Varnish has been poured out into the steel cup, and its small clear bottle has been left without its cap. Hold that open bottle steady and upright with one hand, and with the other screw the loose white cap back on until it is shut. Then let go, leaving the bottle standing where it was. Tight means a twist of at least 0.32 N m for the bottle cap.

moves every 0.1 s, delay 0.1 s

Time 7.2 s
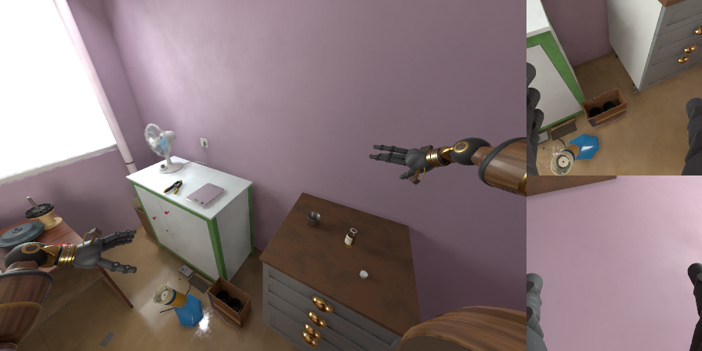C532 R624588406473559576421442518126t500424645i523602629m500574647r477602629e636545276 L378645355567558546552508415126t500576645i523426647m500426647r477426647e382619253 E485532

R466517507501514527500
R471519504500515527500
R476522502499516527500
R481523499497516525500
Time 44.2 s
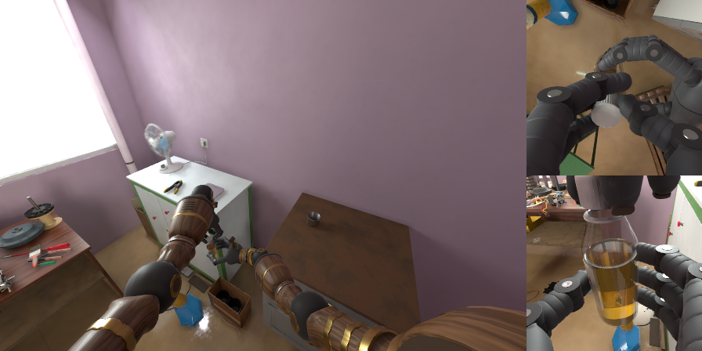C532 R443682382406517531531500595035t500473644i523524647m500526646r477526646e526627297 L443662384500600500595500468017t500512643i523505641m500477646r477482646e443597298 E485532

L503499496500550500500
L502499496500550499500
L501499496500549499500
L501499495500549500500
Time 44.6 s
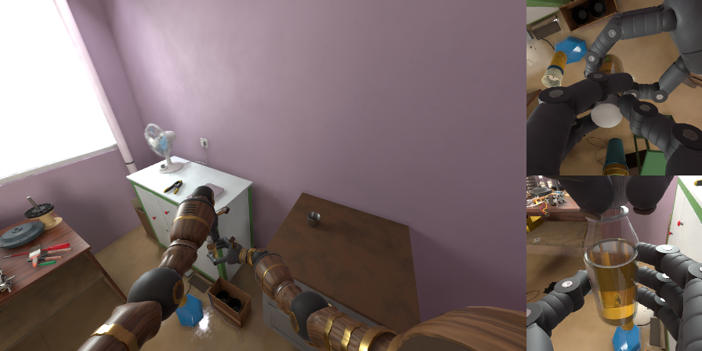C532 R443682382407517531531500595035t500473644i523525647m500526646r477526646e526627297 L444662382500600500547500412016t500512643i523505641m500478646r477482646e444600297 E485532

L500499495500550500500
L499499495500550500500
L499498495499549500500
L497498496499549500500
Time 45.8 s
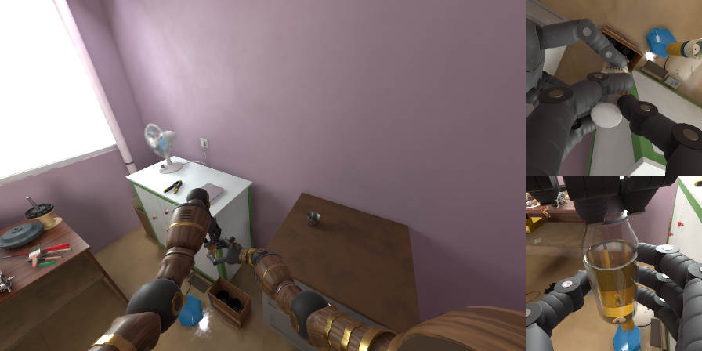C532 R442682382406517531531500595035t500473644i523524646m500526646r477526646e526627297 L440663380500600500401500517016t500512643i523505641m500478646r477482646e443606294 E485532

L499499501500530500500
L499498501500521500500
L500498500500511500500
L500499499500504500500t500481490m500518494
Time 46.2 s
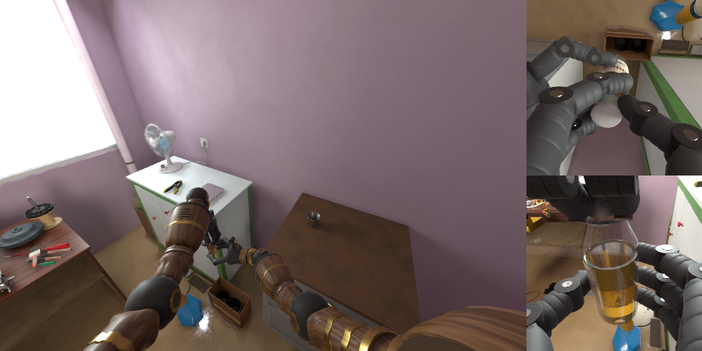C532 R443682382406517531531500595035t500473644i523524646m500526646r477526646e526628296 L440663380500600500416500554016t500512643i523505641m500478646r477482646e442604294 E485532

hold
R500499500 L501498499
L501498498500501500500
R500499499 L500498499500508500500
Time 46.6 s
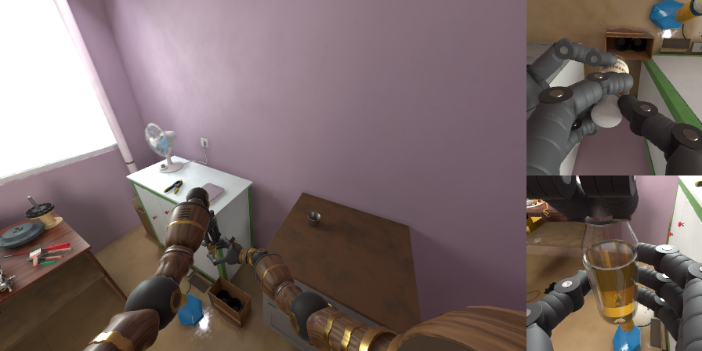C532 R443682382406517531531500595035t500473644i523524646m500526646r477526646e526627297 L440663380500600500417500556016t500512643i523505641m500478646r477482646e443604295 E485532

R500500500 L500499502500518500500
R500500501 L500499503500527500500
L500498503500533500500
R500499500 L501499502500533500500
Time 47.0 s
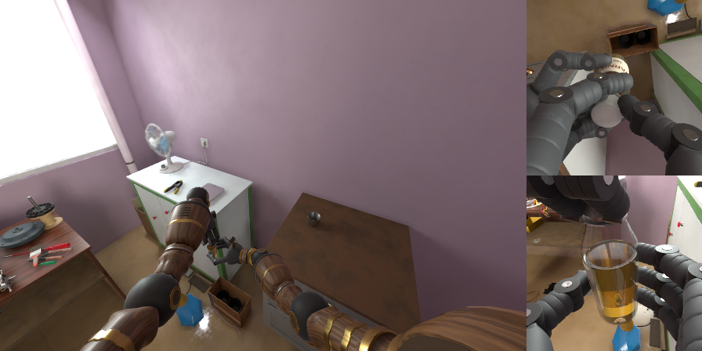C532 R443682382406517531532500595035t500473645i523524646m500526646r477526646e526628296 L440663381500600500438500578016t500512643i523505641m500478646r477483646e442603295 E485532

R500499499 L501498502500529500500
Ri500485496r500485496 L500498501500522500500
L499498500500516500500
L499499499500509500500
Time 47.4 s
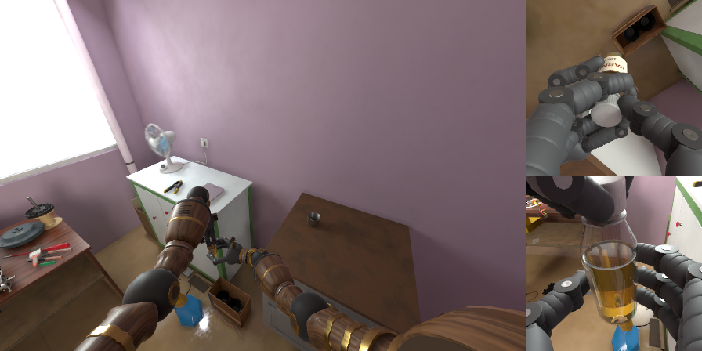C532 R443682382407517532532500595035t500472645i523523646m500525646r477525646e526628296 L440663382500600500472500596017t500512643i523505641m500477646r477483646e442601297 E485532

L500499499500504500500
hold
hold
hold
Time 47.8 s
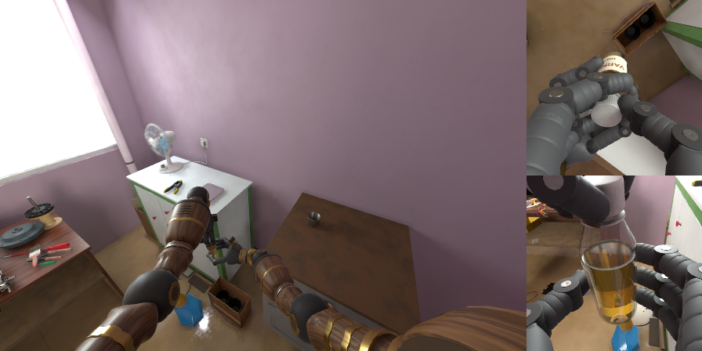C532 R442682382407517532533500595035t500472645i523523646m500525646r477525646e526628296 L440663382500600500476500597017t500512643i523505641m500477646r477483646e442601296 E485532

L500498500
L500497500
hold
Lt500482492m500519493r500516494
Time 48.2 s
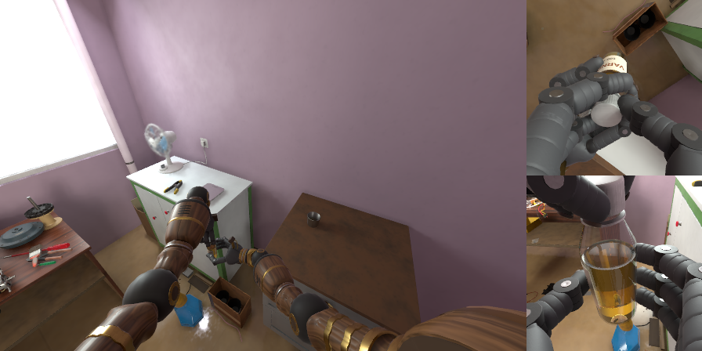C532 R442682382407517532533500595035t500472645i523523646m500525646r477525646e526628296 L439663382500600500476500597017t500512643i523505641m500477646r477483646e442601296 E485532

L501498499
hold
R500499499 L501497499
R500495498500496500500 L501494498
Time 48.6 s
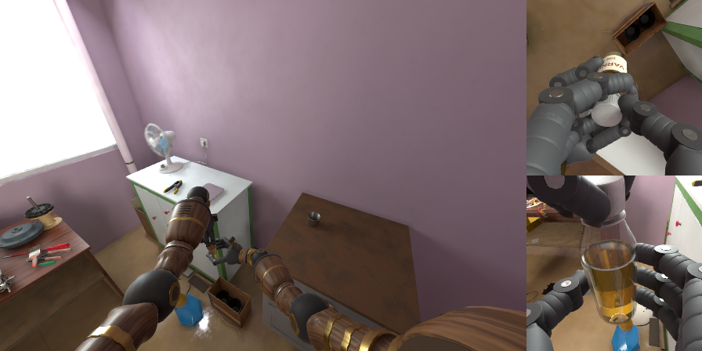C532 R443682382407517532533500595035t500472645i523523646m500525646r477525646e526628296 L440663382500600500476500597017t500512644i523505641m500477646r477483646e442601296 E485532

R501492498500494500500 L501491498
R500491498500493500500 L500490498
R499492498500492500500 L499490499
R500492499500492500500 L499489499499503499500
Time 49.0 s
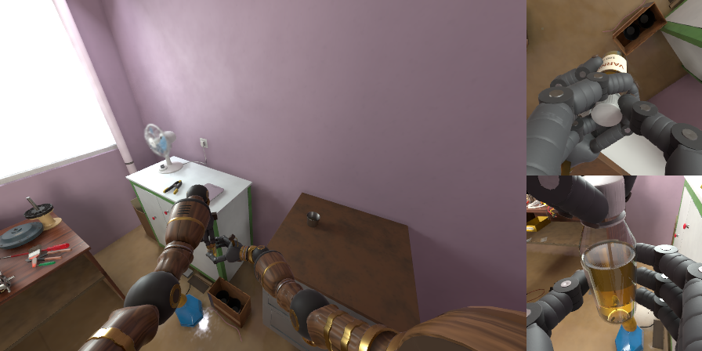C532 R442679382405517526526500596035t500472645i523523646m500525646r477525646e526627298 L440660382500600500476499597017t500512644i523505641m500477646r477483647e442602296 E485532

R501491499500492499500 L500488499
R502491498500493499500t500530488i500487497m500486496r500487497 L501489498
R502492497500493500500 L502489498
R502495497 L502493498500503500500
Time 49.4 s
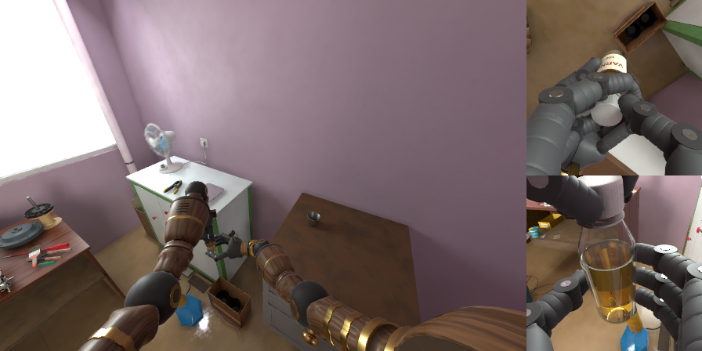C532 R442676382403518518518500598035t500471645i523522646m500524645r477524645e527624301 L440656381500600500477500597017t500512644i523505641m500477646r477483647e442602296 E485532

L501496499
hold
hold
L500499499500500500500t500490496m500510497r500508497
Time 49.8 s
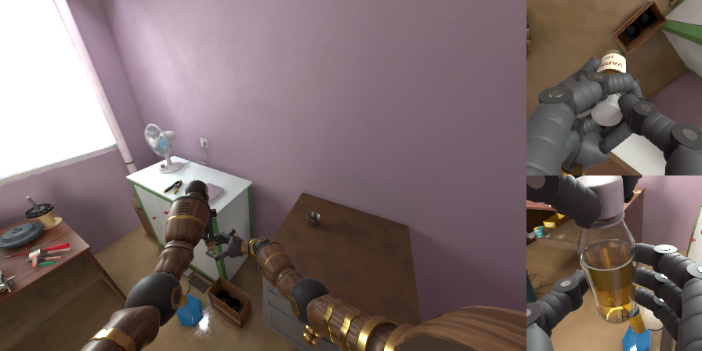C532 R442675381403517516516500599035t500471645i523522646m500524645r477524645e527623302 L440656381500600500478500597017t500512644i523505641m500477646r477483647e443603295 E485532

Lt500500499m500500501r500501500
Lt500502500i500498500m500498500r500499500
L500498500t500503500i500497500m500497500r500498499
Lt500503500i500495500m500496499r500497499
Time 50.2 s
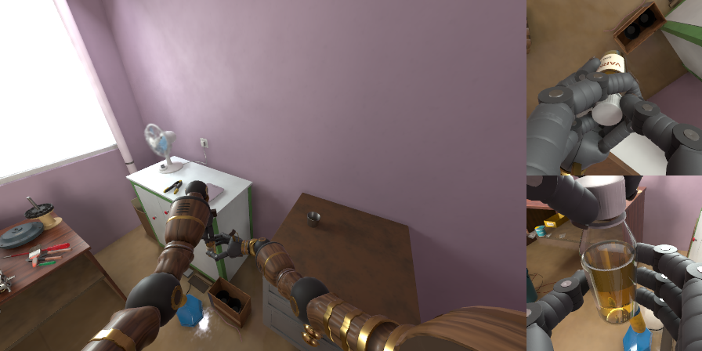C532 R443675381403518515515500599035t500472645i523523647m500525646r477525646e527623303 L440655381500600500477500597021t500514644i523505641m500476647r477481648e443603295 E485532

Lt500509500i500485503m500492500r500493499
R500498500 Lt500518501i500475505m500485500r500484499
Lt500517501i500470505m500488500r500481499
Li500476504m500494500r500490500
